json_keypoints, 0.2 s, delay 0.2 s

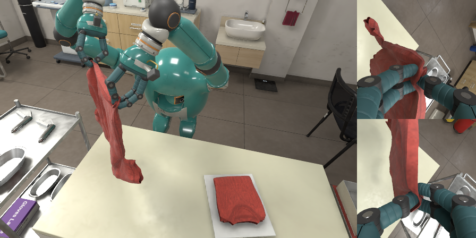R 486 -180 1224, 53 9 -84, 62 -72 31, 0, tips 0 -5 142, 12 6 145, -12 6 144. L 654 -10 1223, 39 -41 -82, 57 -59 57, 0, tips 0 6 143, 12 -6 145, -12 -5 144. Base. Camera 1054 224 1545, -75 -14 -64, -22 97 5
{"right": {"points": [421.9, -190.6, 1324.8, 479.3, -172.5, 1220.5, 491.7, -186.9, 1226.8], "thumb": [0.0, -4.6, 142.0], "index": [11.5, 6.3, 145.1], "middle": [-11.5, 5.8, 144.3]}, "left": {"points": [606.2, 39.4, 1321.8, 659.3, -15.7, 1228.9, 647.9, -3.8, 1217.5], "thumb": [0.0, 6.1, 142.8], "index": [11.5, -5.7, 144.7], "middle": [-11.5, -5.1, 144.4]}, "base": [0.0, 0.0, 0.000]}

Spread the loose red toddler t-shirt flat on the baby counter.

{"right": {"points": [432.5, -202.4, 1341.0, 490.4, -184.4, 1236.9, 502.8, -198.8, 1243.2], "thumb": [0.0, 14.5, 130.4], "index": [11.5, -12.6, 135.0], "middle": [-11.5, -11.4, 135.4]}, "left": {"points": [607.6, 38.3, 1323.8, 661.4, -16.5, 1231.0, 649.9, -4.7, 1219.6], "thumb": [0.0, -15.1, 129.7], "index": [11.5, 12.0, 135.5], "middle": [-11.5, 11.1, 136.1]}}
